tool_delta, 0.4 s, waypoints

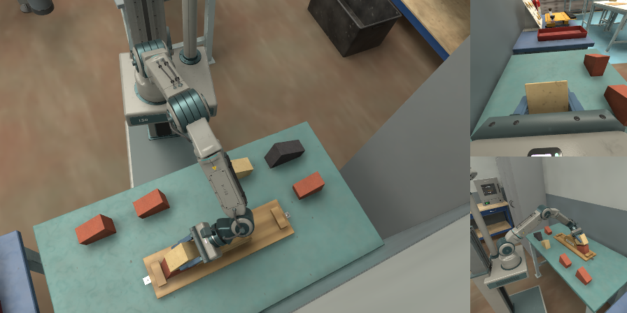R -49 1087 179, -78 49 -38, -44 -1 90, 55. Base. Camera 1234, 10 90 43, 99 -11 0

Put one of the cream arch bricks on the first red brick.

R482501505500500499488 B500500500
